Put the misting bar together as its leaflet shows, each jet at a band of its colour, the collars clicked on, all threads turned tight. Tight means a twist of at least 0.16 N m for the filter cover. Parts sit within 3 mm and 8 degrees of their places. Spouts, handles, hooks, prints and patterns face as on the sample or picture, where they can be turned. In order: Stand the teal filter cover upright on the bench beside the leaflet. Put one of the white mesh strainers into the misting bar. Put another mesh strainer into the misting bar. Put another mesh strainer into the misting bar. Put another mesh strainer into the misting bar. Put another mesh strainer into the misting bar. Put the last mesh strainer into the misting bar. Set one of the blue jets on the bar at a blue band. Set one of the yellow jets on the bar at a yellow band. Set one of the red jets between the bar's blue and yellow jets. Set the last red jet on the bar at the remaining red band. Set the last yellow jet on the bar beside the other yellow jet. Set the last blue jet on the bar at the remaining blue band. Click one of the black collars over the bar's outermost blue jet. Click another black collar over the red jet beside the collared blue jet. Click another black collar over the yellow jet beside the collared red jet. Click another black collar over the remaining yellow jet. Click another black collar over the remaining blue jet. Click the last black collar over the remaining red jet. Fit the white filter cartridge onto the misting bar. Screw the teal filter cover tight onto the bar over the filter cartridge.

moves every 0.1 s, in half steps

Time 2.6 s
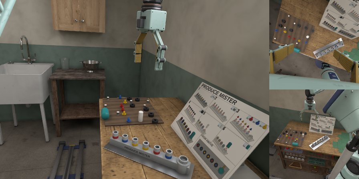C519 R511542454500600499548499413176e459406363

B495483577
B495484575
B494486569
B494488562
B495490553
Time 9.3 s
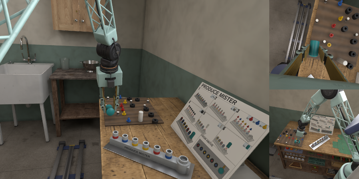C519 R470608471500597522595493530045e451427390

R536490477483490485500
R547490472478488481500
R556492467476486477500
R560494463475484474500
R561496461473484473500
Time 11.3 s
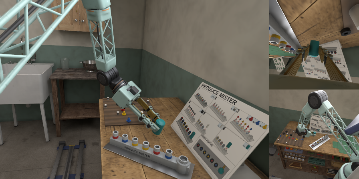C519 R532610434576557469545487588045e456453415

R556520463472484475500
R552520465474484476500
R545520466478486481500
R535522473483490485500
R523522480489494490500
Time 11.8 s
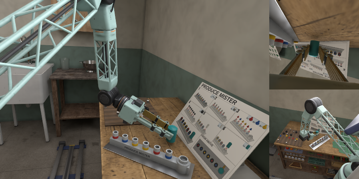C519 R546614427588536471532499595045e462469424

R513522486
R504518491
R502516496
R500510500
R500504500500500500511
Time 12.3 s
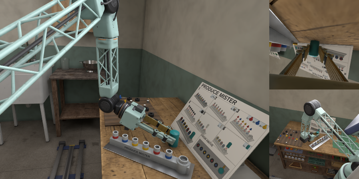C519 R548619425590534471531500595045e465475427

hold
hold
hold
hold
hold
R493488501
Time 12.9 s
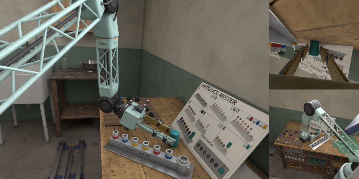C519 R548619425590534471531500595056e465475427

R484476506
R470460512
R458452522501500503500
R446452534506502514500
R440458546511504528474
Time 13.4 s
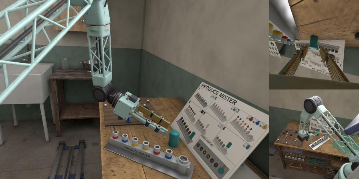C519 R537608431587540472531499595056e456464422

R433466554514506536500
R433474561515506538500
R432482567517506539500
R433486570518504540500
R433492570518504540500
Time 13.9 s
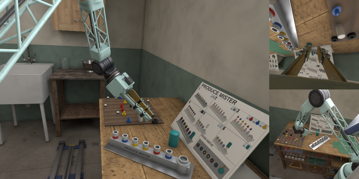C519 R519602447568569476535498593030e448444409

R435496570517504542500
R434500572517504542500
R435504573518504540500
R435508573518504540500
R437512574517504542500
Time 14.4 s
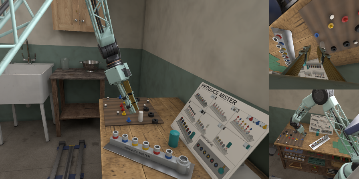C519 R501603465541590484540498592030e448438404

R437514574519504543500
R437520574520504541500
R440526569518504540500
R445528562517504539500
R456528554517504533500
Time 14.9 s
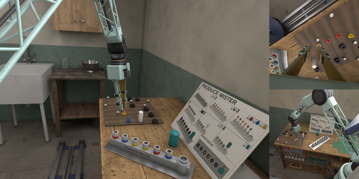C519 R485609483510599495544500590030e453441405

R466526543515502525500
R478524527510500516500
R488520516505500509500
R495510506
hold
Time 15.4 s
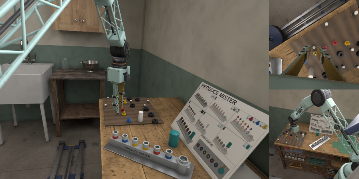C519 R480613488500600499544500590030e456445408

hold
hold
R500512500
R500522500
R500526500
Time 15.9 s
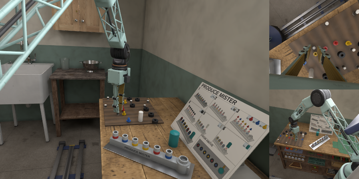C519 R480616488500600500544500590030e456446409

R500518500
R500508500
hold
hold
R500500500500500500482
hold
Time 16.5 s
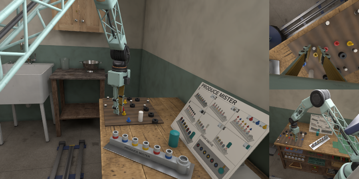C519 R480618488500600500544500590030e457448410

hold
hold
hold
hold
R500488500500500500496
R501476498
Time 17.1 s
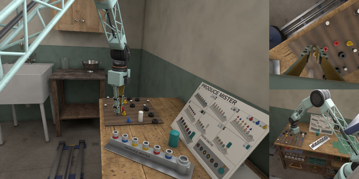C519 R480616488500600500544500590015e457447410

R504470491
R512472479
R526472455
R540470432
R550472415
